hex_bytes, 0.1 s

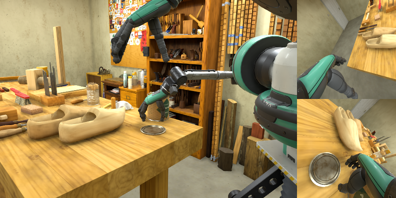R 18 322 936, 1 99 17, -99 -1 11, 65, tips 15 7 124, 21 87 126, 4 87 125, -12 87 122, -27 90 109. L -16 33 555, 0 100 0, 100 0 0, 96, tips 15 12 123, 21 -106 124, 4 -106 125, -13 -107 122, -28 -104 102. Camera 355, 0 24 97, 100 0 0

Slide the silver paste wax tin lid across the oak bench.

8008018008008008004727FE7D180080083780080082980080181E8008008267F28007FF800800800800000800800800800800800800800800800800800800800800
